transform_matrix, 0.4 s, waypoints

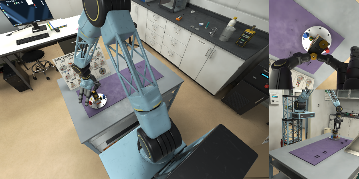R 659 88 125, 0 -1 -100, -48 88 0, 16, tips 0 -22 157, 30 118 163, 0 17 159, -30 118 163. Base. Camera 1 159 914, 49 -36 -80, -59 -81 0
matrix: -0.879 -0.476 -0.001 0.659 -0.476 0.879 -0.006 0.088 0.004 -0.005 -1.000 0.125; gripper: 0.016; thumb: 0.000 -0.022 0.157; index: 0.030 0.118 0.163; middle: 0.000 0.017 0.159; ring: -0.030 0.118 0.163
base: 0.000 0.000 0.000

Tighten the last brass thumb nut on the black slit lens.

matrix: -0.969 0.246 -0.005 0.660 0.246 0.969 -0.004 0.087 0.004 -0.005 -1.000 0.125; gripper: 0.001; thumb: 0.000 -0.007 0.149; index: 0.030 0.105 0.171; middle: 0.000 -0.006 0.146; ring: -0.030 0.105 0.171
